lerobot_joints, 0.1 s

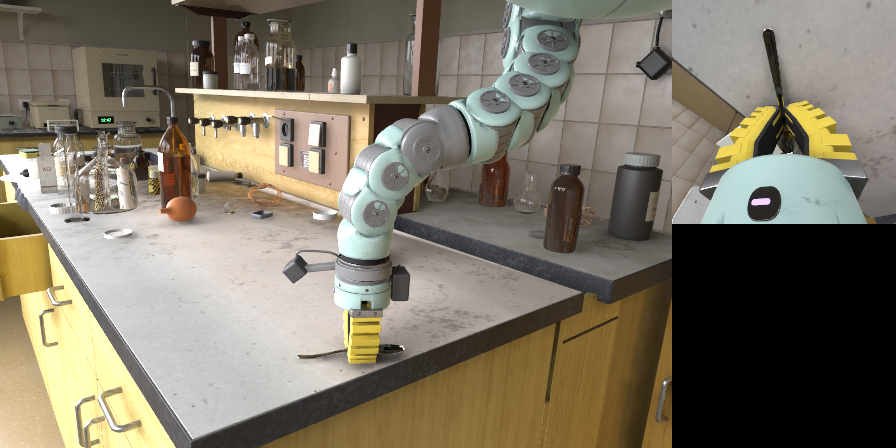R joints -92 1 -24 15 -51 -25 8, 41 224 12, 0 1 -100, 96 26 0, 3. Torso joints 860. Camera -562 166 332, 96 15 -25, 16 -99 3
{"j1.pos": -91.6, "j2.pos": 1.5, "j3.pos": -24.3, "j4.pos": 15.4, "j5.pos": -50.7, "j6.pos": -25.1, "j7.pos": 8.0, "grip.pos": 3, "t1.pos": 860.3}

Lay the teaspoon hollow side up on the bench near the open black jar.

{"j1.pos": -92.6, "j2.pos": 1.3, "j3.pos": -24.8, "j4.pos": 16.2, "j5.pos": -51.4, "j6.pos": -25.7, "j7.pos": 6.8, "grip.pos": 0, "t1.pos": 860.2}
